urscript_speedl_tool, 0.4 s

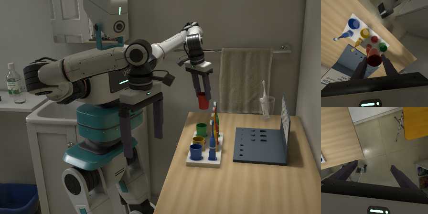R -63 472 977, 0 100 0, -58 0 -82, 128. L 174 564 1639, 18 98 12, -59 1 81, 53. Base. Camera 816, -1 35 94, 100 4 0

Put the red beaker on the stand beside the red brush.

speedl(in_tool([0.000, 0.000, 0.000, 0.00, 0.00, 0.00]), a=5) # right
rq_move(0) # right
speedl(in_tool([0.071, 0.018, 0.224, -0.02, -0.02, -0.06]), a=5) # left
rq_move(153) # left
set_base([0.000, 0.000, 0.000])
